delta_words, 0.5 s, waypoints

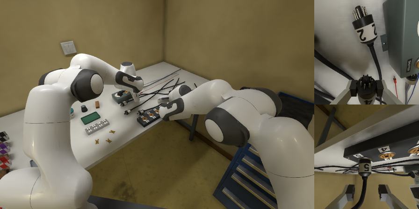R 92 592 816, -18 70 69, -97 -2 -23, 42. L -173 625 908, 4 98 18, -40 -15 90, 31. Camera 1528, 0 61 79, 100 0 0

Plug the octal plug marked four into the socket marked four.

R left 45 up 88 near 19 tipnear 11 ccw 10 tipleft 24 open 3 L right 89 up 90 near 74 tipaway 8 ccw 2 tipright 31 close 31
